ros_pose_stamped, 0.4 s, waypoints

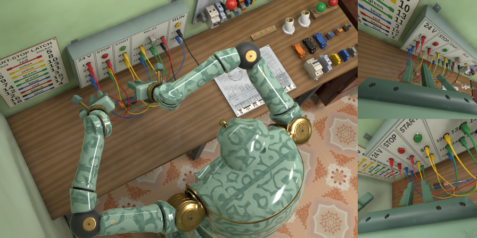R 565 101 1085, 74 17 -65, -13 -91 -39, 21. L 584 243 1128, 66 -37 -65, -12 -91 39, 21. Base. Camera 17 493 2606, 21 -27 -94, -60 -79 10
right_pose: {position: {x: 0.5647, y: 0.1005, z: 1.0849}, orientation: {x: -0.899, y: 0.140, z: -0.386, w: 0.155}}
right_gripper: {position: 0.0206}
left_pose: {position: {x: 0.5840, y: 0.2426, z: 1.1278}, orientation: {x: 0.909, y: 0.015, z: 0.359, w: 0.209}}
left_gripper: {position: 0.0207}
base: {forward: 0.0000, left: 0.0000, turn_left: 0.000}

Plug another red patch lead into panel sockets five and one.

right_pose: {position: {x: 0.5255, y: 0.0984, z: 1.0945}, orientation: {x: -0.900, y: 0.144, z: -0.383, w: 0.152}}
left_pose: {position: {x: 0.5444, y: 0.2581, z: 1.1366}, orientation: {x: 0.911, y: 0.014, z: 0.356, w: 0.209}}
base: {forward: 0.0001, left: 0.0000, turn_left: 0.000}
